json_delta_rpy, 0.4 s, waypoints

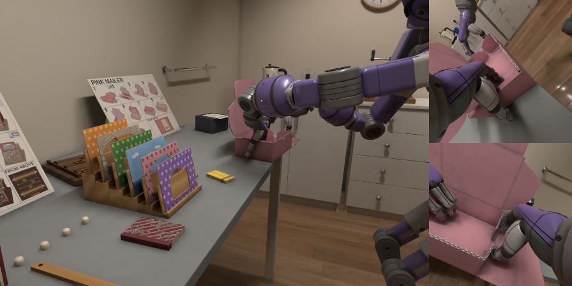R 559 -133 838, 24 21 -95, 96 -19 20, 59, tips 14 9 124, 21 83 125, 4 83 125, -13 83 122. L 604 65 821, 23 1 -97, 23 97 6, 86, tips 15 4 125, 21 -97 125, 4 -97 126, -12 -97 122. Base. Camera 400 1109 1146, 31 -91 -27, -95 -32 0

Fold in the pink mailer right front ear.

{"right": {"position": {"x": -3.9, "y": 42.8, "z": -4.1}, "rotation": {"roll": 1.1, "pitch": 4.7, "yaw": 0.0}, "grip": 0.58, "thumb": {"thumb_x": 1.5, "thumb_y": 3.2, "thumb_z": 1.0}, "index": {"index_x": 0.0, "index_y": 0.7, "index_z": 0.0}, "middle": {"middle_x": 0.0, "middle_y": 0.5, "middle_z": 0.0}, "ring": {"ring_x": 0.0, "ring_y": -0.2, "ring_z": 0.0}}, "left": {"position": {"x": -1.7, "y": 2.2, "z": -15.1}, "rotation": {"roll": 2.8, "pitch": -0.1, "yaw": -0.3}, "thumb": {"thumb_x": 0.2, "thumb_y": 0.3, "thumb_z": 0.0}, "index": {"index_x": 3.9, "index_y": 0.2, "index_z": 0.4}, "middle": {"middle_x": 0.1, "middle_y": -0.2, "middle_z": 0.0}, "ring": {"ring_x": 0.1, "ring_y": -0.2, "ring_z": 0.0}}, "base": {"forward": 0.0, "left": 0.1, "turn_left": 0.0}}
